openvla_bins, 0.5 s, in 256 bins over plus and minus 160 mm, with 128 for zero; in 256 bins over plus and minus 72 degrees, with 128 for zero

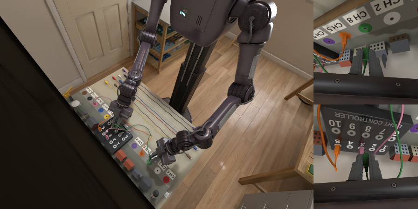R -216 107 775, -39 85 35, 88 45 -13, 11. L -23 263 721, -66 55 51, 24 80 -55, 11. Base. Camera 1661, 10 -54 -84

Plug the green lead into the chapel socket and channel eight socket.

127 132 135 126 131 126 0 127 134 138 132 127 128 0 128 128 128
